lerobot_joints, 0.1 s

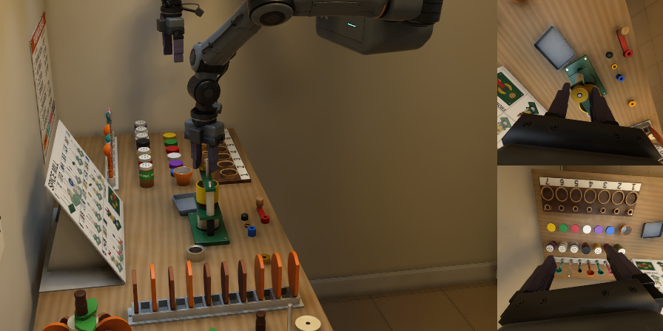R joints -13 120 -12 110 -55 18 117, 361 -534 344, 0 0 -100, 0 100 0, 94. L joints 95 -9 -131 81 -49 11 -142, 443 -49 168, 0 0 -100, -58 82 0, 39. Torso joints 677. Base. Camera 1014 1463 868, -38 -83 -40, -91 41 1
{"right_j1.pos": -13.2, "right_j2.pos": 120.1, "right_j3.pos": -12.5, "right_j4.pos": 110.5, "right_j5.pos": -54.6, "right_j6.pos": 18.5, "right_j7.pos": 116.6, "right_grip.pos": 100, "left_j1.pos": 95.1, "left_j2.pos": -9.2, "left_j3.pos": -131.0, "left_j4.pos": 81.0, "left_j5.pos": -49.1, "left_j6.pos": 10.9, "left_j7.pos": -142.3, "left_grip.pos": 41, "t1.pos": 677.2, "forward.pos": 0.0, "left.pos": 0.0, "turn_left.pos": 0.0}

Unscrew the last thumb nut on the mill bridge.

{"right_j1.pos": -13.2, "right_j2.pos": 120.1, "right_j3.pos": -12.5, "right_j4.pos": 110.5, "right_j5.pos": -54.6, "right_j6.pos": 18.5, "right_j7.pos": 116.6, "right_grip.pos": 100, "left_j1.pos": 95.1, "left_j2.pos": -9.2, "left_j3.pos": -131.0, "left_j4.pos": 81.0, "left_j5.pos": -49.1, "left_j6.pos": 10.9, "left_j7.pos": -142.3, "left_grip.pos": 0, "t1.pos": 677.2, "forward.pos": 0.0, "left.pos": 0.1, "turn_left.pos": 0.0}
